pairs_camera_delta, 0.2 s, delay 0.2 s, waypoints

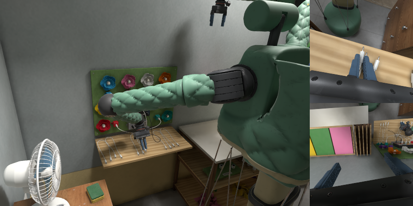R 444 -562 1474, -5 92 38, -83 17 -53, 110. L -73 321 1473, 22 97 -12, -88 15 -45, 10. Base. Camera 906, 5 -92 -38

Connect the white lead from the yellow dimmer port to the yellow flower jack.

R: position x=+0 y=+1 z=-1 rotation rx=+0.1 ry=+0.0 rz=+0.0 | L: position x=-17 y=-39 z=-38 rotation rx=-1.5 ry=+29.0 rz=+9.5 grip=-10 | base forward=+0 left=+0 turn_left=+0.0
